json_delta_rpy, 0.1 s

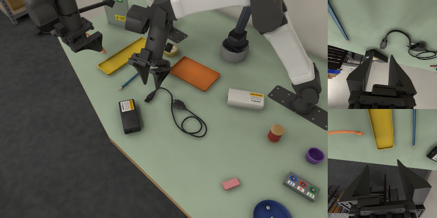R 398 -298 127, -1 -5 -100, -4 100 -5, 75. L 346 -77 52, 56 13 -82, -22 98 1, 44. Camera 699 357 643, -41 -45 -79, -71 71 -3

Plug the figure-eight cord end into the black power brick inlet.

{"left": {"position": {"x": 1.1, "y": -0.2, "z": -4.7}, "rotation": {"roll": -0.2, "pitch": -0.2, "yaw": 0.1}}}
